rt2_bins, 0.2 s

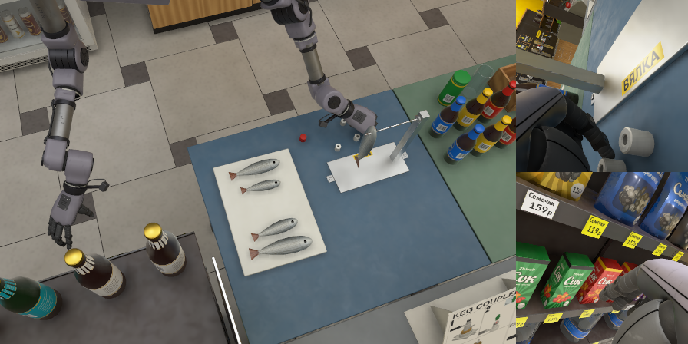R 525 -173 45, 21 -1 -98, 89 -40 20, 96, tips 15 -12 123, 26 105 124, 5 106 125, -16 106 122, -40 102 103. L 106 742 20, -34 43 -84, -63 -76 -14, 6, tips 15 -32 125, 22 -63 125, 5 -44 74, -11 -40 66, -27 -38 59. Base. Camera 913 346 1340, -42 1 -91, -4 100 3

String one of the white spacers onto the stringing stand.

0 128 128 128 128 128 128 0 128 128 128 128 128 128 128 128 128 128 128 128 128 128 128 128 128 128 128 128 128 255 129 124 127 128 131 127 128 128 127 128 128 127 128 128 127 128 128 128
